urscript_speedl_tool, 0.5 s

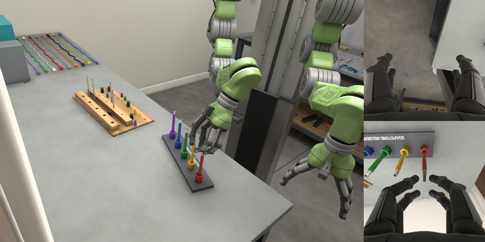R 95 500 640, -40 90 -16, 38 0 -93, 19, tips 19 -18 146, 18 18 147, -18 17 146, -18 -17 146. L 379 494 468, 0 100 0, -76 0 65, 126, tips 18 74 147, 18 -74 147, -18 -74 147, -18 74 147. Base. Camera 670, 4 54 84, 100 -8 0

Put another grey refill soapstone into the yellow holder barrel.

speedl(in_tool([-0.056, -0.064, -0.062, -0.01, 0.05, 0.00]), a=5) # right
rq_move(216) # right
set_thumb([0.000, 0.000, 0.000]) # right
set_index([0.000, 0.000, 0.000]) # right
set_middle([0.000, 0.000, 0.000]) # right
set_ring([0.000, 0.000, 0.000]) # right
speedl(in_tool([0.000, -0.001, 0.000, 0.00, 0.00, 0.00]), a=5) # left
rq_move(0) # left
set_thumb([0.000, 0.000, 0.000]) # left
set_index([0.000, 0.000, 0.000]) # left
set_middle([0.000, 0.000, 0.000]) # left
set_ring([0.000, 0.000, 0.000]) # left
set_base([0.000, 0.000, 0.000])
